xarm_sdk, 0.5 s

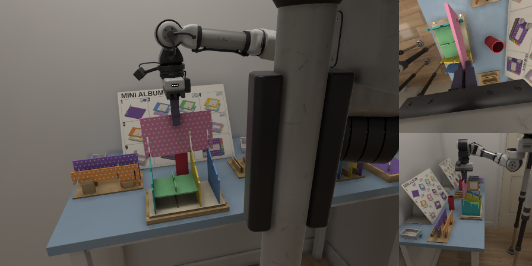R 555 293 233, 0 -1 -100, 99 15 0, 3. Base. Camera -127 257 443, 94 -4 -34, -6 -100 -5
arm.set_servo_cartesian([555.3, 293.2, 232.9, -179.9, 0.3, 98.8])
arm.set_gripper_position(25)
base.move(0.0, 0.0, 0.0)

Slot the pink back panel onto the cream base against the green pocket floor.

arm.set_servo_cartesian([556.3, 293.2, 194.4, -179.9, 0.3, 98.7])
arm.set_gripper_position(0)
